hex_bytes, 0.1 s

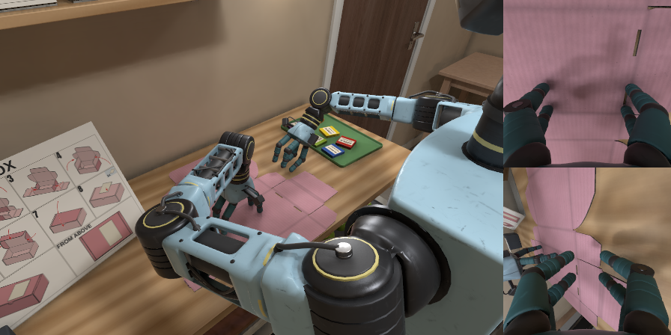R 106 610 812, -51 74 -44, 56 67 48, 35, tips 19 -25 131, 19 26 131, -19 25 131, -19 -25 131. L -31 641 616, 0 100 0, -76 0 -65, 105, tips 19 61 131, 19 -61 131, -19 -61 131, -19 60 131. Base. Camera 659, 0 61 79, 100 -1 0

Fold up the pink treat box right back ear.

7FC7FD7FF800800800AFF8008008008008008008008008008008008008068038068008008000CD800800800800800800800800800800800800800800800
